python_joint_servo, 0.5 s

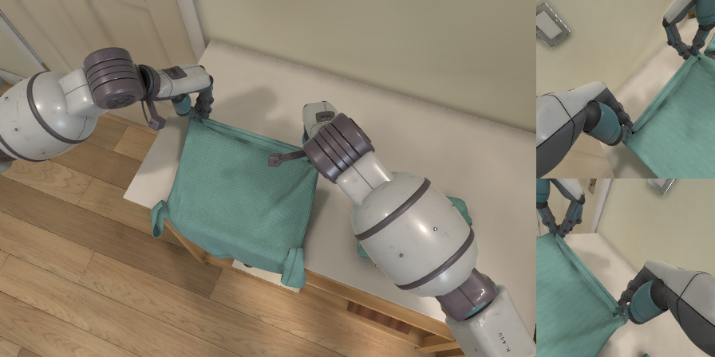R joints 112 44 -67 111 62 -77 41, 771 -83 907, -1 0 -100, 92 40 -1, 0, tips 21 48 153, 31 64 155, 6 60 153. L joints 98 50 -49 114 60 -82 32, 760 184 906, 0 -1 -100, -94 35 -1, 0, tips 20 -49 153, 30 -63 155, 6 -64 154. Torso joints 282. Base. Camera 360 -210 1743, 34 21 -92, 40 -91 -6
right.servo_j([1.957, 0.763, -1.174, 1.937, 1.073, -1.349, 0.710])
right.gripper.move(0.000)
right.move_thumb(0.021, 0.048, 0.153)
right.move_index(0.031, 0.064, 0.155)
right.move_middle(0.006, 0.060, 0.153)
left.servo_j([1.705, 0.875, -0.851, 1.988, 1.053, -1.428, 0.561])
left.gripper.move(0.000)
left.move_thumb(0.020, -0.049, 0.153)
left.move_index(0.030, -0.063, 0.155)
left.move_middle(0.006, -0.064, 0.154)
torso.move(0.282)
base.move(0.000, 0.000, 0.000)

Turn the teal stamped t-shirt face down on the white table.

right.servo_j([1.941, 0.704, -1.203, 1.784, 1.032, -1.278, 0.660])
right.move_thumb(0.025, 0.083, 0.138)
right.move_index(0.029, 0.041, 0.144)
right.move_middle(0.007, 0.053, 0.148)
left.servo_j([1.702, 0.806, -0.882, 1.836, 0.996, -1.365, 0.499])
left.move_thumb(0.026, -0.083, 0.138)
left.move_index(0.028, -0.041, 0.144)
left.move_middle(0.007, -0.053, 0.148)
torso.move(0.281)
